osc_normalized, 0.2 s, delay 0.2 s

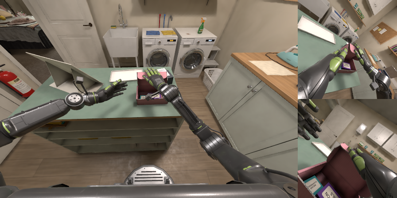R 608 -22 974, 55 19 -81, 75 31 58, 28, tips 55 104 74, 28 142 97, 4 153 102, -17 145 97, -39 124 84. L 471 119 1032, -9 -98 -17, -97 5 22, 30, tips 55 -104 74, 27 -144 97, 5 -154 102, -17 -145 97, -40 -123 85. Base. Head -1 49. Camera 99 1 1411, 66 -1 -75, -1 -100 0

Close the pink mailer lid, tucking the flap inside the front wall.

[-0.130, -0.007, 0.016, -0.012, 0.159, 0.013, 0.38, 0.000, 0.000, 0.000, -0.005, 0.011, -0.008, 0.000, 0.000, 0.000, 0.000, 0.000, 0.000, -0.002, -0.003, 0.004, -0.030, 0.016, -0.022, 0.191, -0.053, -0.056, 0.37, 0.000, 0.000, 0.000, 0.000, 0.000, 0.000, 0.000, 0.000, 0.000, 0.000, 0.000, 0.000, 0.000, 0.000, 0.000, 0.000, 0.000, 0.000, 0.000, 0.000]
